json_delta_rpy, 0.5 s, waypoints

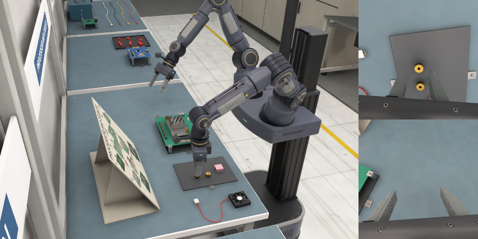R 544 -236 116, 60 22 -77, 34 -94 0, 78. L 550 372 54, 1 0 -100, -27 -96 0, 34. Base. Camera 957 1341 908, -28 -81 -52, -95 32 0

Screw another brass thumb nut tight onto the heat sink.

{"right": {"position": {"x": 0.1, "y": 0.2, "z": 0.0}}, "left": {"position": {"x": -0.8, "y": -2.0, "z": -33.8}, "rotation": {"roll": -0.2, "pitch": 0.7, "yaw": 0.0}}, "base": {"forward": -0.1, "left": 0.1, "turn_left": 0.0}}
